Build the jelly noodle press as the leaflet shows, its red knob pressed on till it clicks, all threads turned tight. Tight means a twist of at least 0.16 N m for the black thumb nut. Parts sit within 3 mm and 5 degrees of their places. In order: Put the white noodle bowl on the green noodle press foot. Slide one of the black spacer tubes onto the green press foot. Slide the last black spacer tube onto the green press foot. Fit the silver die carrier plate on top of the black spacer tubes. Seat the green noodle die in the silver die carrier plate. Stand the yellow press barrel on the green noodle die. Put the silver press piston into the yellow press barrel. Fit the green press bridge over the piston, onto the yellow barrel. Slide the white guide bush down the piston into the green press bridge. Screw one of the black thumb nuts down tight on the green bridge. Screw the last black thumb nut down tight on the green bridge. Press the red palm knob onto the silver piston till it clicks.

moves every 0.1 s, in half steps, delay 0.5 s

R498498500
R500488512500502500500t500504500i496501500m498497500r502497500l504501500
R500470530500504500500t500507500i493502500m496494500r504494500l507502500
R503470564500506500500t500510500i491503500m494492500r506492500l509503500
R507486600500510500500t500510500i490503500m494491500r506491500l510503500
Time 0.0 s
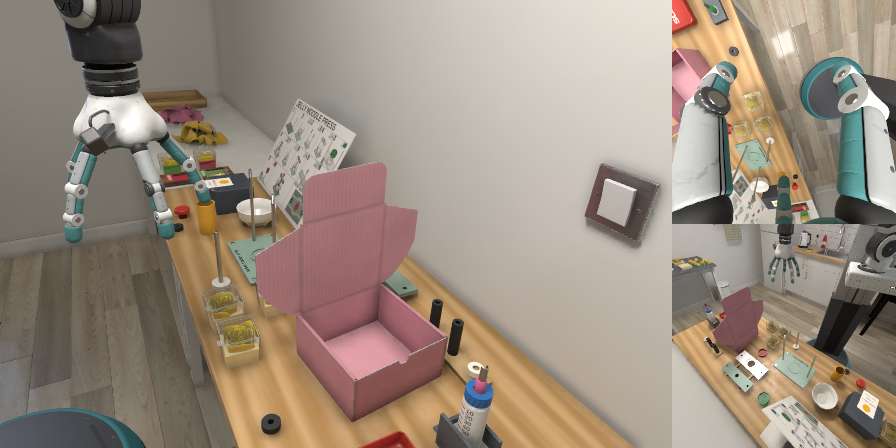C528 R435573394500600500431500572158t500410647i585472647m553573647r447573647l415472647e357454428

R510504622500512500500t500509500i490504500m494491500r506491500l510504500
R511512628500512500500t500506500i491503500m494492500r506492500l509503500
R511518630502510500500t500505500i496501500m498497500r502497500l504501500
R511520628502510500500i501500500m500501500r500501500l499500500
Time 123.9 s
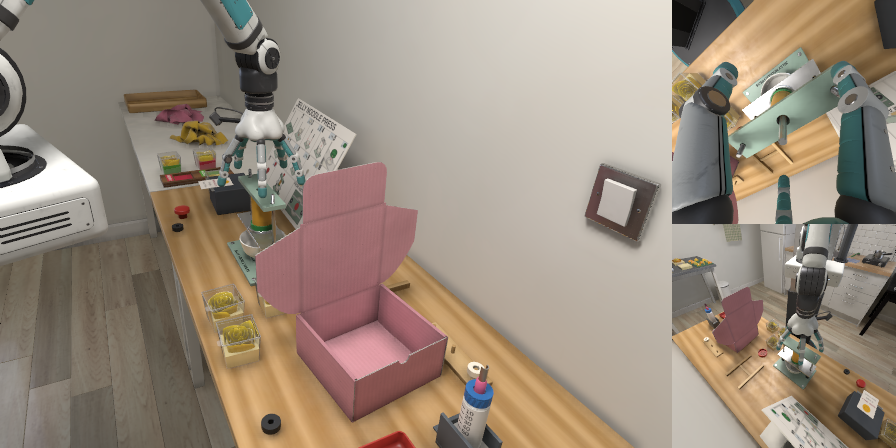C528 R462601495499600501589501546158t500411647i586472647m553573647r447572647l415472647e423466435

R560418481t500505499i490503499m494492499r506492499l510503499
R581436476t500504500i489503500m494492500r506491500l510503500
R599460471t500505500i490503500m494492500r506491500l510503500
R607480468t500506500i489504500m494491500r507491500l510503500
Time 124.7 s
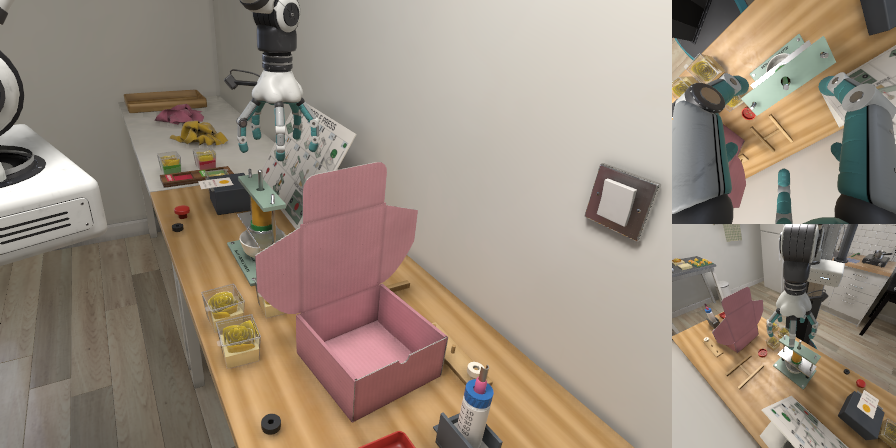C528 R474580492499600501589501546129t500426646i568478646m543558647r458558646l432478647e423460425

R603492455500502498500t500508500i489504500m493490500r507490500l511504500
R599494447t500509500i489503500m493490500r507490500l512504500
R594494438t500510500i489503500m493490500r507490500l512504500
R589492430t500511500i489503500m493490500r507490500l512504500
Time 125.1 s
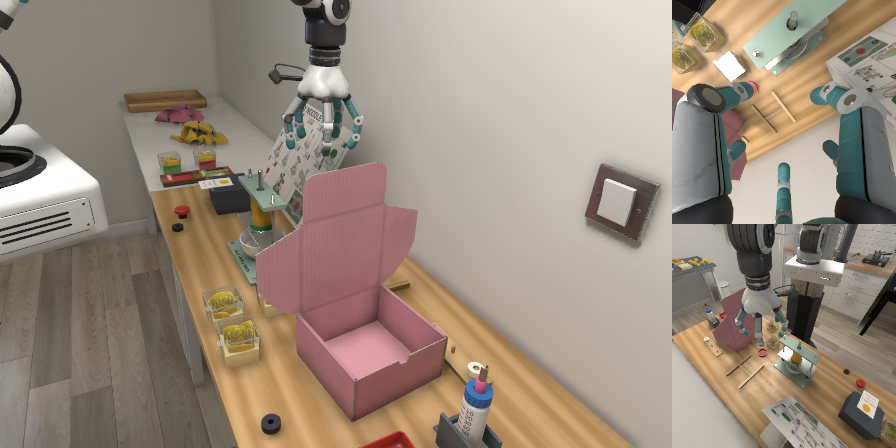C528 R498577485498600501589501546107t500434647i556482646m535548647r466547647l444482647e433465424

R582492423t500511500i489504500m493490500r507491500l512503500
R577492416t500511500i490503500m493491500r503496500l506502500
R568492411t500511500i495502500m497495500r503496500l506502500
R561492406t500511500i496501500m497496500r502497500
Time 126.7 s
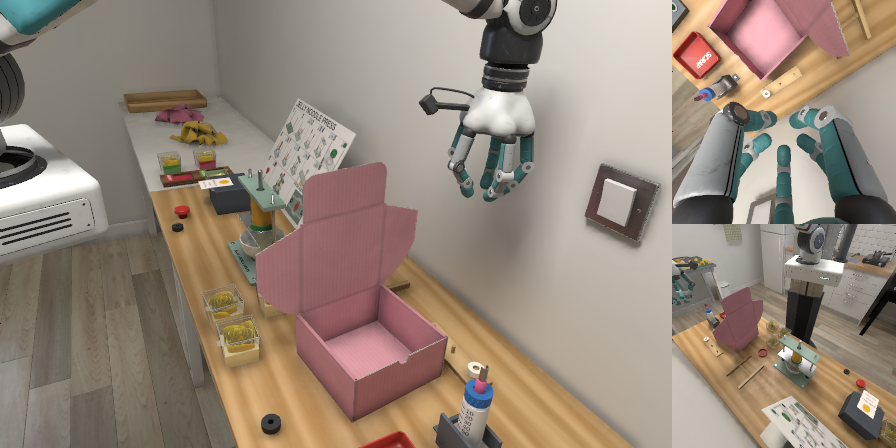C528 R560573416499600500590501544034t500473645i523493645m514519645r486519645l478493645e463483399

R496608499
R496608501l499500500
R496606501500502498500
R496598501
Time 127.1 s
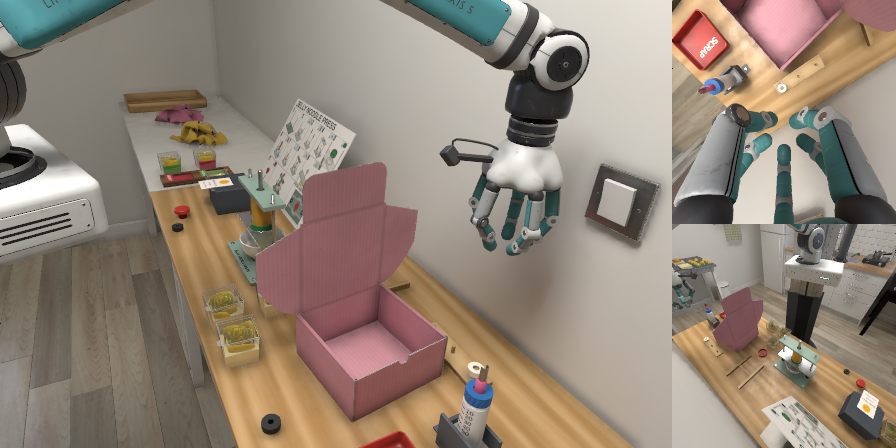C528 R565589402499600500590501544036t500473646i524492646m515521646r485520646l476492646e470492393

R496578501
R498552500
R498524500
hold
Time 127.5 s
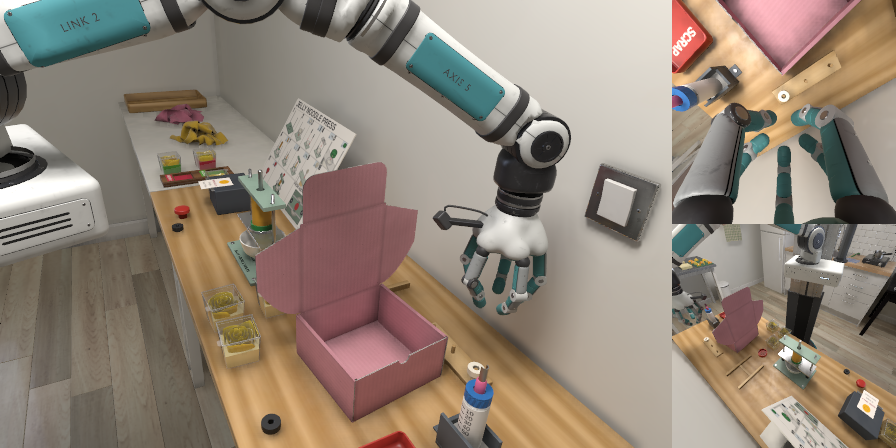C528 R565614401499600500590501544040t500472647i526491647m516523647r484522647l474492647e475504393

hold
hold
hold
hold
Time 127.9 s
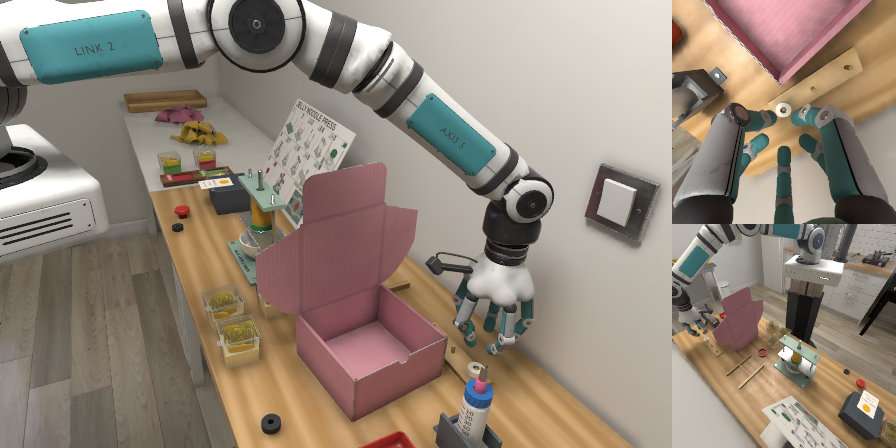C528 R565632401499600500590501544040t500472646i526491647m516523647r484522647l473492647e478515394

R496496501
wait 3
R496520501
R494544499500500498500
R494558499
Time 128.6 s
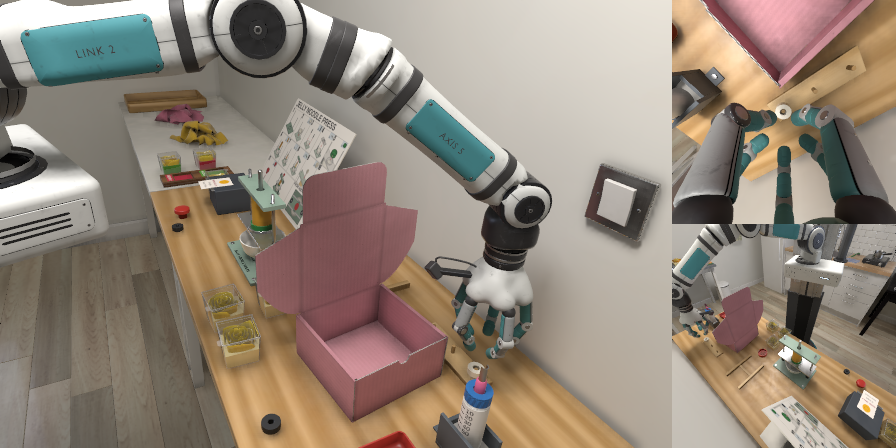C528 R565632401499600500590501544040t500472646i526491647m516523647r484522647l473492647e479516394

R496554499
R496544501
R498528500
R498512500
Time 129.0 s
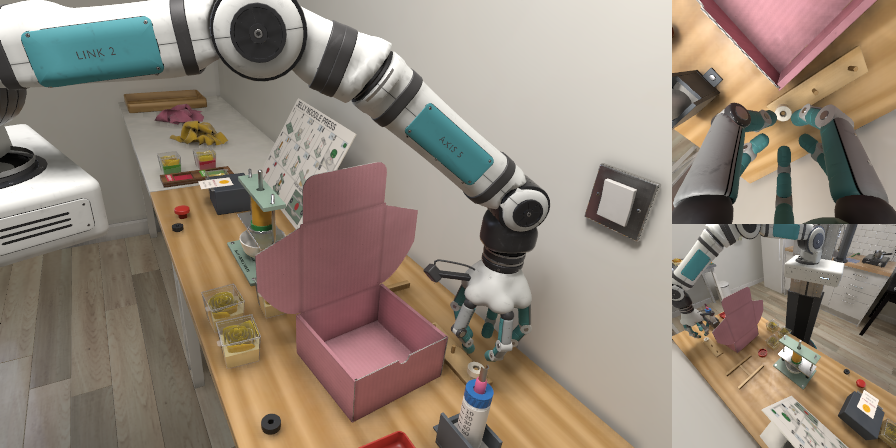C528 R564636401499600500590501544040t500472646i526491647m516523647r484522647l473492647e479517394

hold
hold
Rt500501500i498501500m499498500r501498500l503501500
Rt500505500i495502500m497496500r503496500l506502500
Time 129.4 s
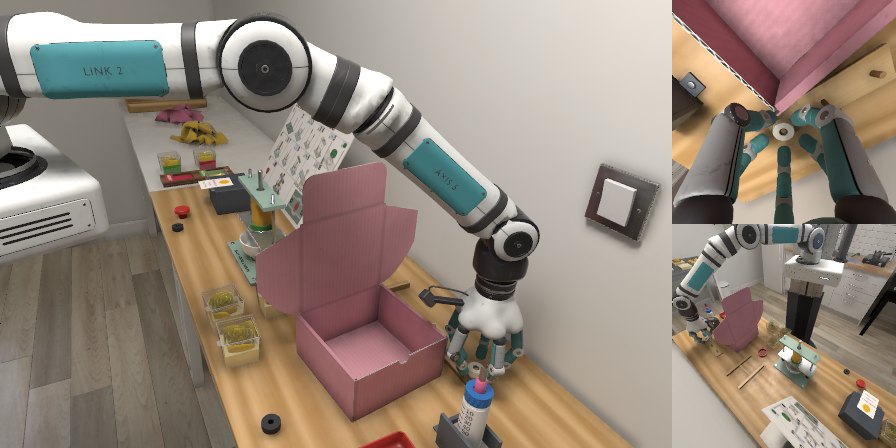C528 R564647401500600500590500544040t500472646i526491647m516523647r484522647l473492647e480526394

Rt500508500
Rt500505500i495502500m497496500r503496500l506502500
Rt500505500i495501500m497496500r503495500l506502500
Rt500503500i495501500m497496500r503496500
Rt500505498i493502497m496494497r504494497l507502496
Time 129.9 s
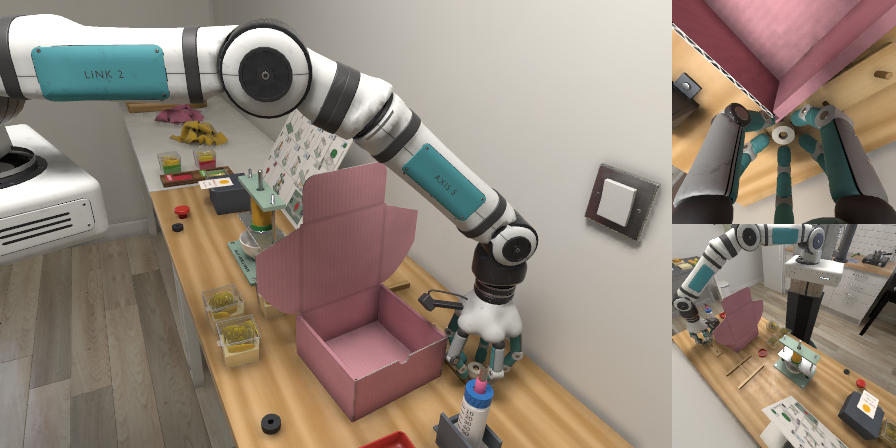C528 R564648401500600500590500544038t500473646i526492647m516522647r484522647l474492647e480527394

Rt500510494i486505491m491488491r509488491l515505490
R498492500t500515491i481506487m488483487r512483487l520506486
R498470500t500512494i485505491m491486491r509487491l516505491
R496442499i485505491m491486491r509487491l516506491
